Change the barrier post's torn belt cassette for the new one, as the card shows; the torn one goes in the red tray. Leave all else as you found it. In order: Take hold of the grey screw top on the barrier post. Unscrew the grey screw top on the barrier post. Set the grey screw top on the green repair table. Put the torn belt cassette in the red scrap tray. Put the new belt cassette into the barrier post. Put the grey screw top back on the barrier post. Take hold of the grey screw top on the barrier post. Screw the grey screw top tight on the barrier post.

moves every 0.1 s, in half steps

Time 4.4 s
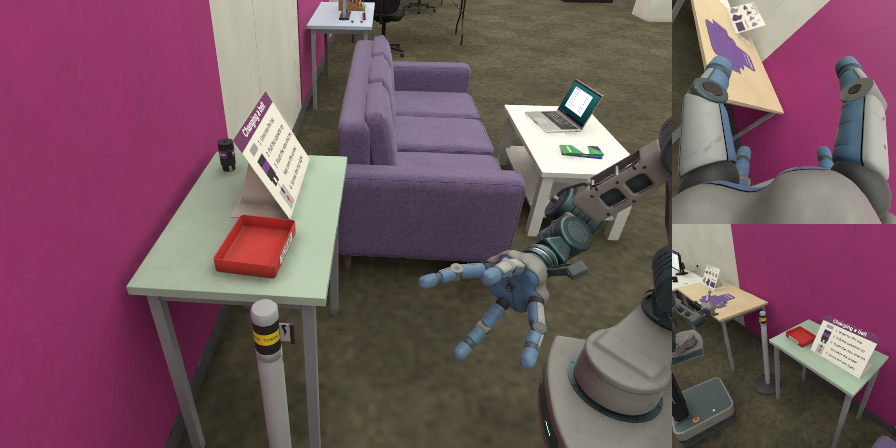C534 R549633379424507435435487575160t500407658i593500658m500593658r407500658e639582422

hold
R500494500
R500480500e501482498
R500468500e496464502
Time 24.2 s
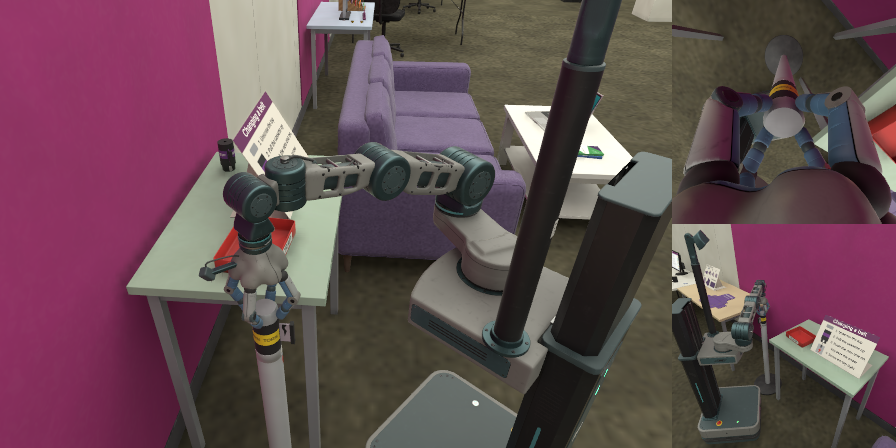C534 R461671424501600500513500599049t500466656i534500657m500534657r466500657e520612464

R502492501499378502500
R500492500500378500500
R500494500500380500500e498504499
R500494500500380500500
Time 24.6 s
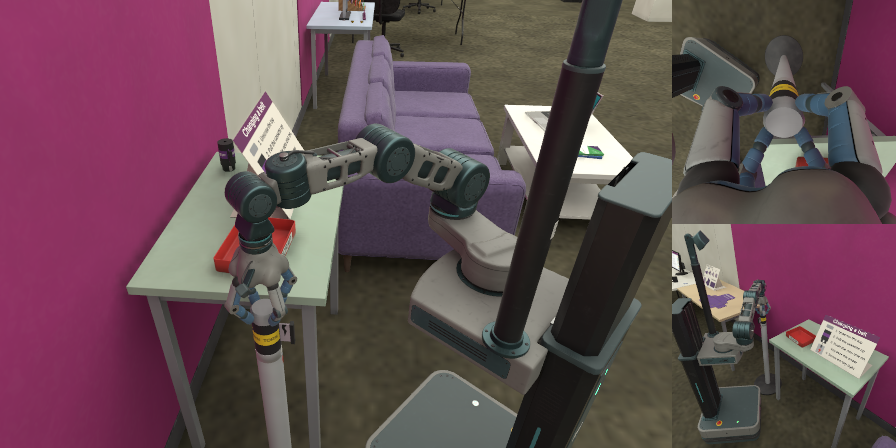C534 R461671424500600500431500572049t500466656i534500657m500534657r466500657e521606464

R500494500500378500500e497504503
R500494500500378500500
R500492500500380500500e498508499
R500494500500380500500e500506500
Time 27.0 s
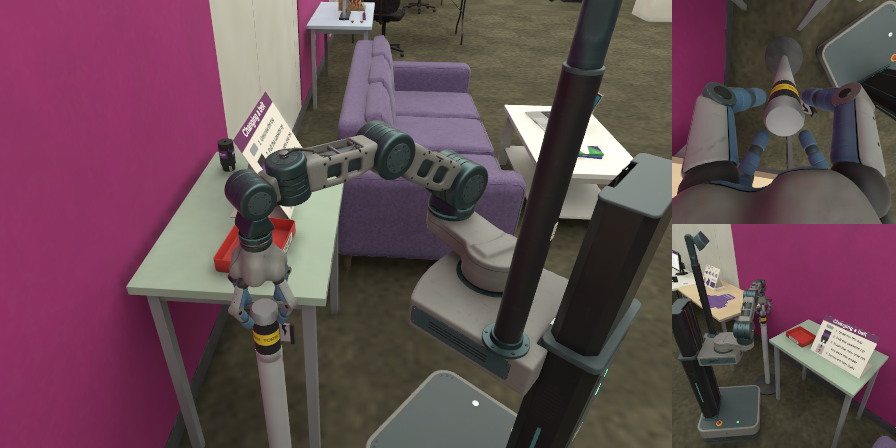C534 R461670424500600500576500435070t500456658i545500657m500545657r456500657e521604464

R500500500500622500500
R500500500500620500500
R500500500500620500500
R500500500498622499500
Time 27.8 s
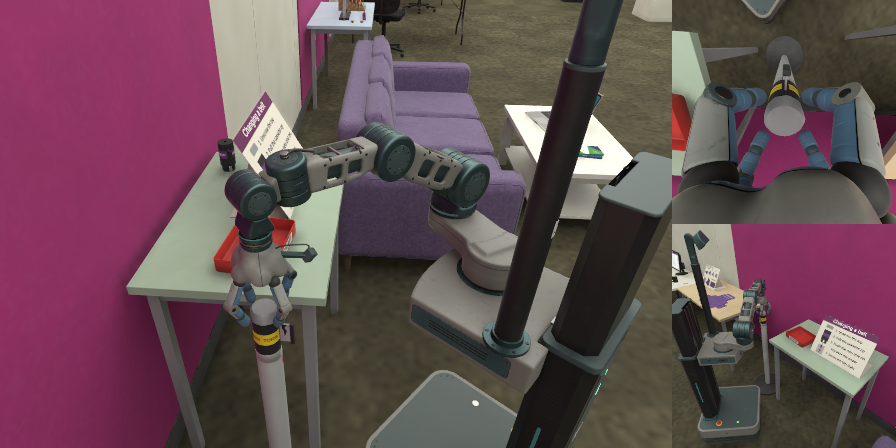C534 R461670424500600500420500440070t500456658i545500657m500545657r456500657e521605464

R500500500500620500500
R500500500500620500500
R500498500499622502500
R500500500499622502500
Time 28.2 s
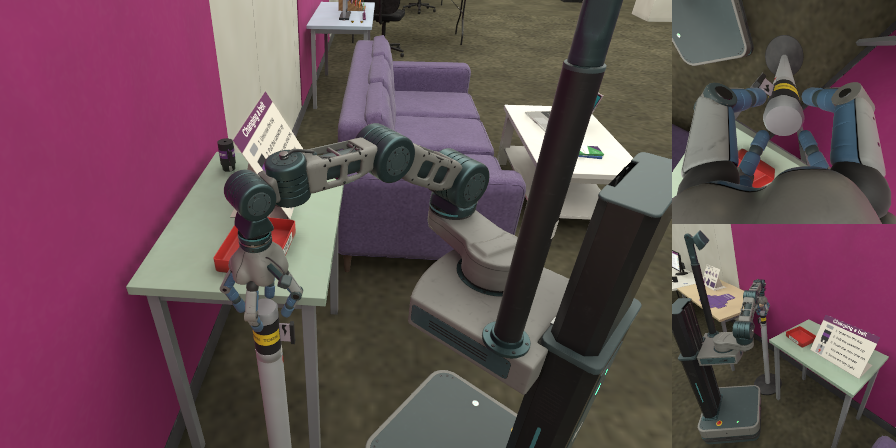C534 R461670424500600500403500526070t500456658i545500657m500545657r456500657e521605464

R502500501498620499500
R500500500498620499500
R499500502500620500500
R502498501500620500500e500500500
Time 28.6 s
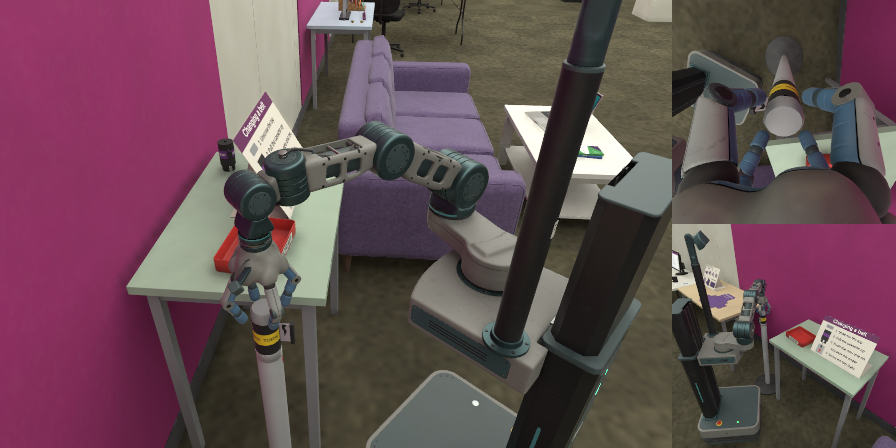C534 R461670424500600500459500591070t500456658i545500657m500545657r456500657e521604464

R500498500500622500500t500502499i497500499m500497499r502500500
R500500500500622500500t500506498i491500498m500491498r508500498
R500502500500604500500t500510500i491500500m500491500r508500500e500504500
R500500500500572500500t500504499i494500499m500494499r506500499
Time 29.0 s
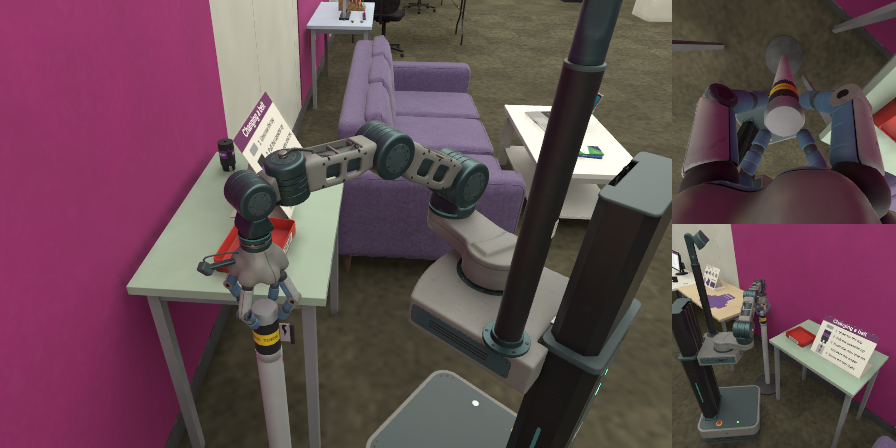C534 R461670424500600500542500591058t500462657i538500656m500538656r461500656e521604465

R502498501500546500500t500514496i479500493m500479493r521500493
R500498500500536500500t500499501i497500501m500497501r502500501
R500498500500536500500t500504500i493500499m500493499r507500499
R500500500502536501500t500516494i475500490m500475490r525500490e503512497
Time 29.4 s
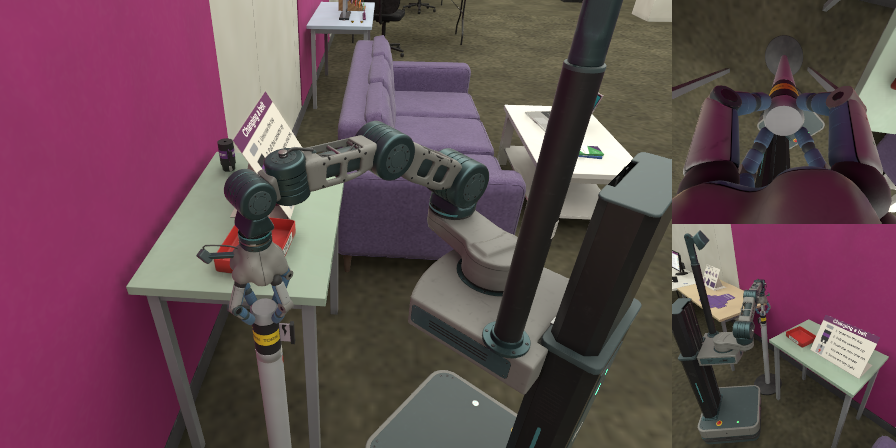C534 R461670424500600500568500573052t500464657i535500657m500535657r464500657e521604465

R500500500502534501500t500527486i460500477m500460477r540500478
R500500500500524500500t500525488i463500479m500463479r537500480e505556491
Rt500523490i464500481m500465481r535500482
R502498501499502502500t500522490i465500481
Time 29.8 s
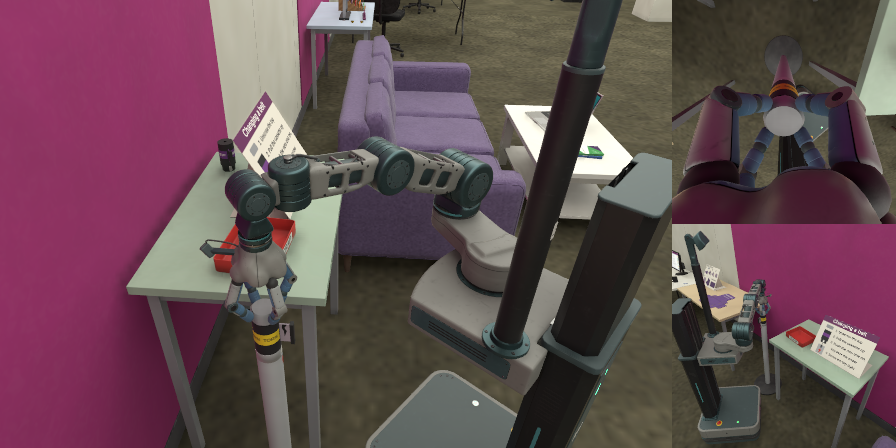C534 R461670424500600500580500560048t500466656i534500656m500534656r466500656e521612463

hold
hold
R500498500500464500500
R500498500500416500500
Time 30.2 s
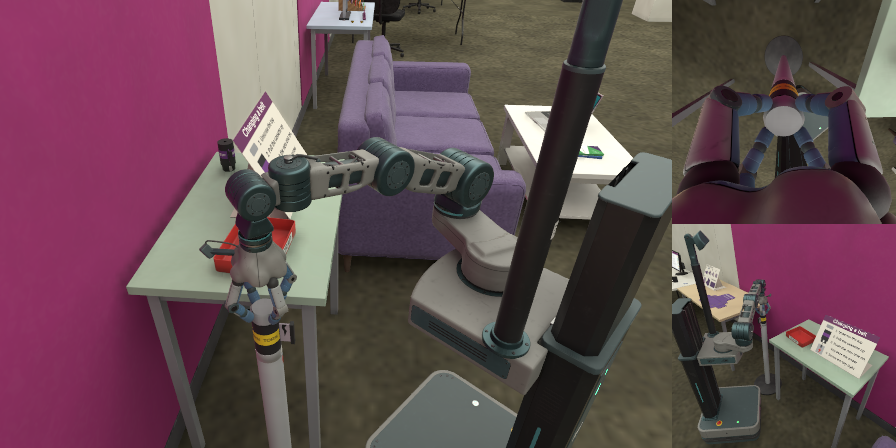C534 R461670424500600500574500567048t500466656i533500656m500534656r466500656e521612463

R500498500499388502500e501460508
R500498500499380502500
R500498500500378500500
R502498501500378500500
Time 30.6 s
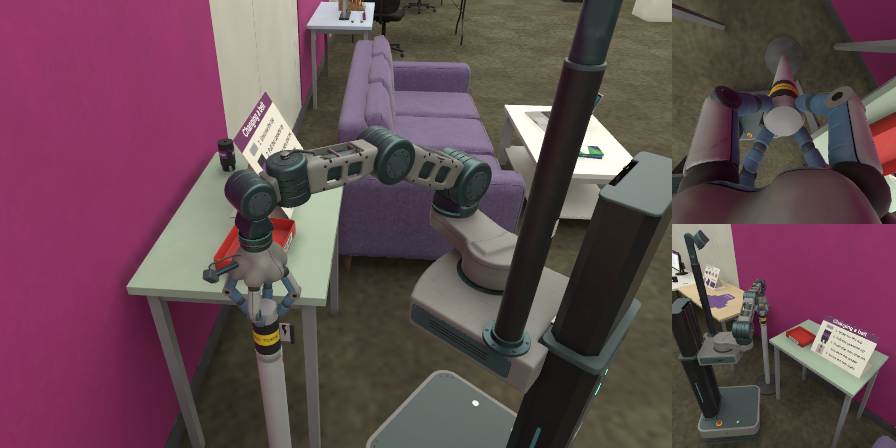C534 R461670424500600500497500600048t500466656i533500656m500534656r466500656e521607464

R502498501500378500500
R502498501500380500500
R500498500500380500500e497500500
R502498501498378499500
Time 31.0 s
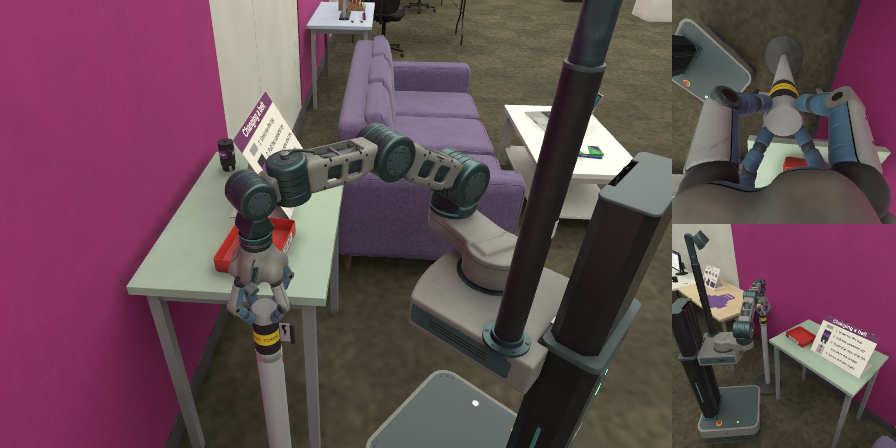C534 R461670424500600500420500560048t500466656i533500656m500534656r466500656e521605464

R502498501498378499500
R500498500500380500500
R502498501500380500500e500512497
R500498500500378500500
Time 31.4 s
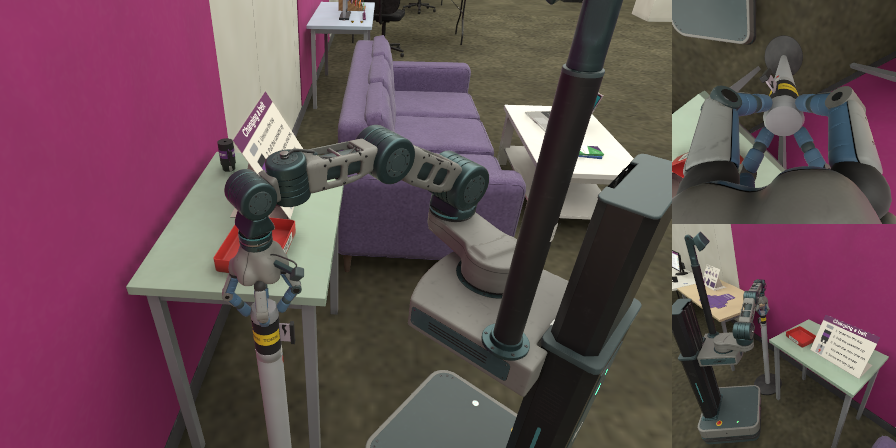C534 R461670424500600500403500475048t500466656i534500656m500534656r466500656e521607465

R500498500500378500500e500490500
R500498500500380500500
R500498500501380498500
R500498500500380500500
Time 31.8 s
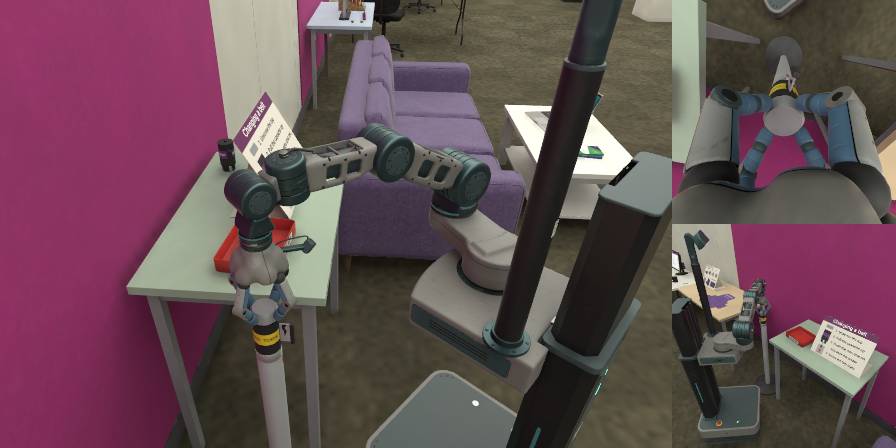C534 R461670424500600500459500409048t500466656i533500656m500534656r466500656e521605465

R500498500500378500500
R500498500500378500500
R500498500502380501500
R500498500502380501500t500520492i468500484m500468484r532500484
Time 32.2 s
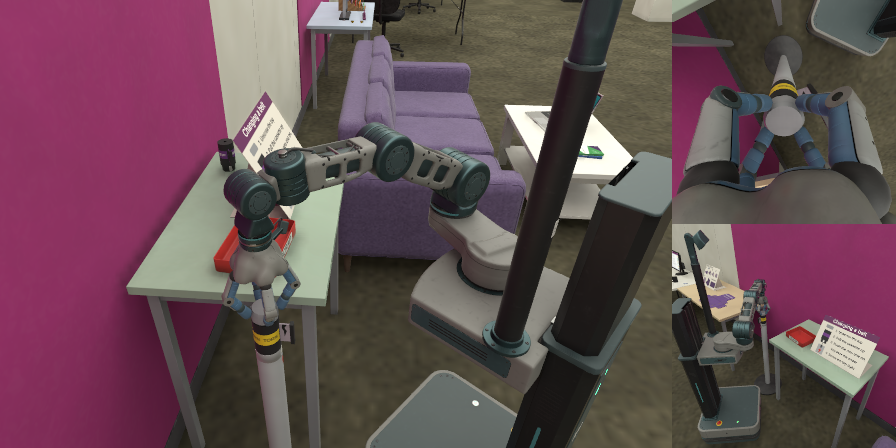C534 R461670424500600500546500411048t500466656i534500656m500534656r466500656e521605465

R500498500500378500500t500509497i485500494m500485494r515500494
R500498500500380500500t500499500i501500500m500501500r499500500
R500498500502416501500t500498500i502500500m500502500r497500500
R500500500502464501500t500496500i504500500m500504500r496500500
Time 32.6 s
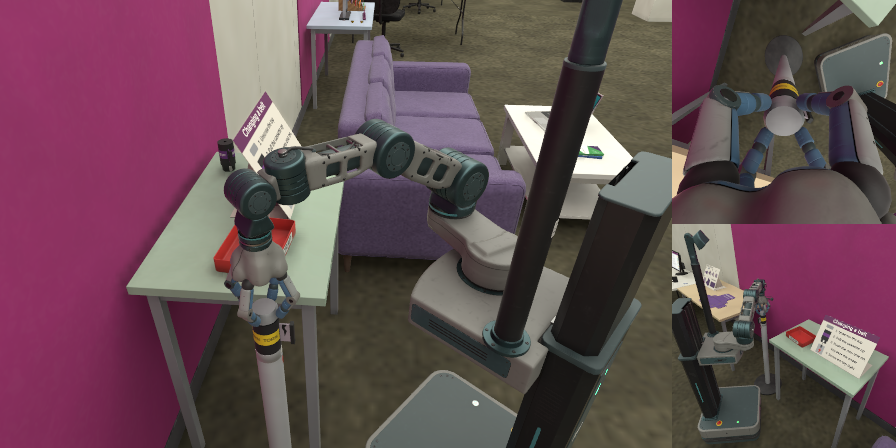C534 R461670424500600500595500470053t500464656i536500657m500536657r464500656e521603464

R500500500500492500500t500493500i508500500m500507500r493500500
Rt500493501i508500501m500508501r493500501
Rm500505501
hold
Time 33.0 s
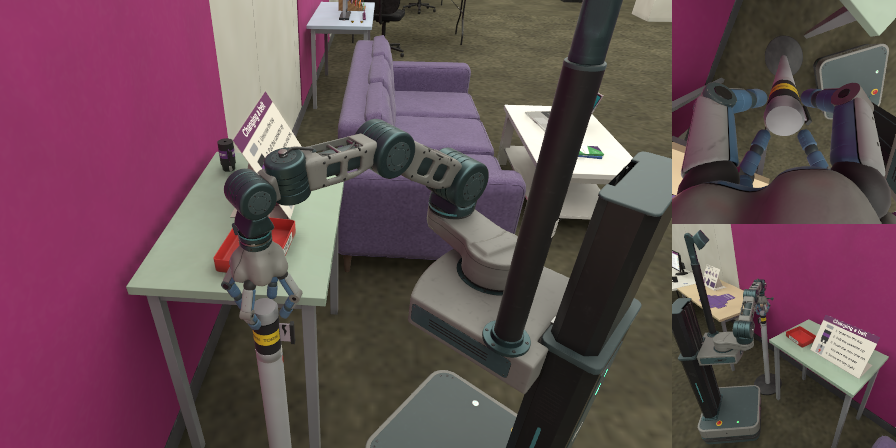C534 R461670424500600500597500474068t500457657i544500657m500543657r457500657e521603464

Ri501500500m500501500
hold
R502502501
hold
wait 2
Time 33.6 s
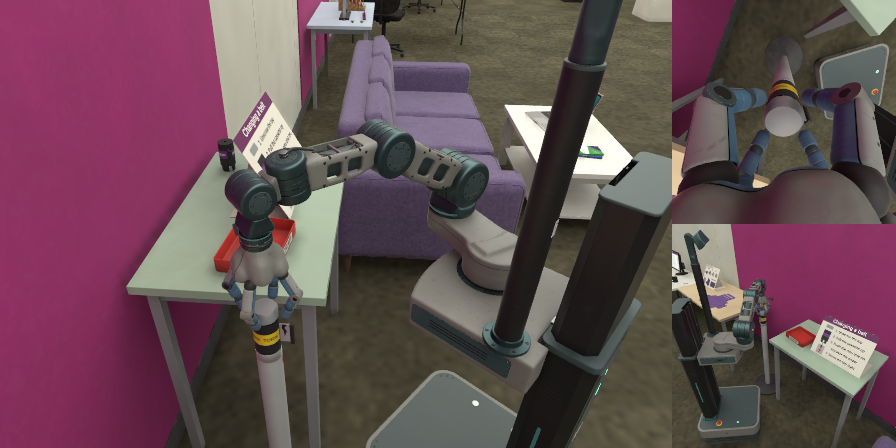C534 R461670424500600500596500474069t500456657i544500657m500544657r456500657e521603465

R500500500500548500500e498508499
R498500499500598500500
R498500499500620500500
R501500498500622500500e498504499
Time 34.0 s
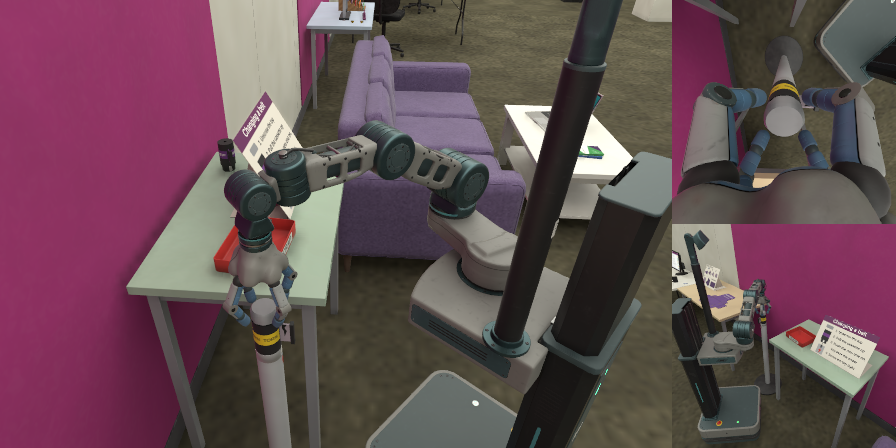C534 R461670424500600500558500418069t500456657i544500657m500544657r456500657e521604464

R500500500500622500500
R500498500500620500500e498506499
R500498500500620500500
R502502501500620500500
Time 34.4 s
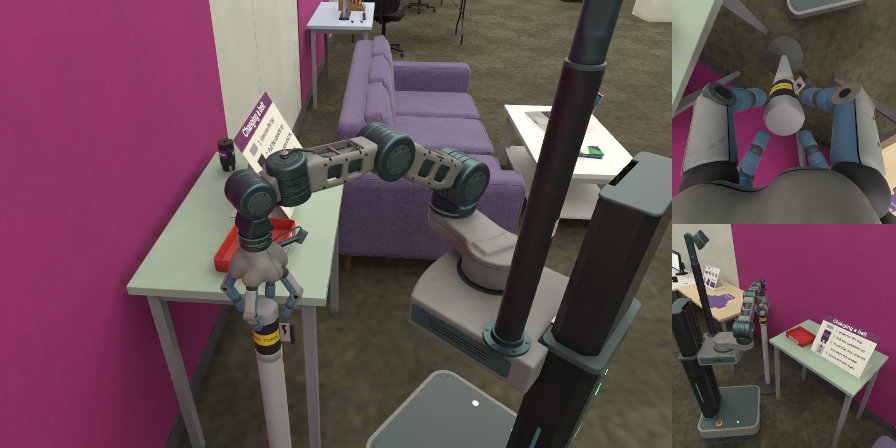C534 R461670424500600500472500404069t500456657i544500657m500544657r456500657e521605464

R502502501500620500500
R500500500498622499500
R500500500498622499500e498506506
R499500502500620500500
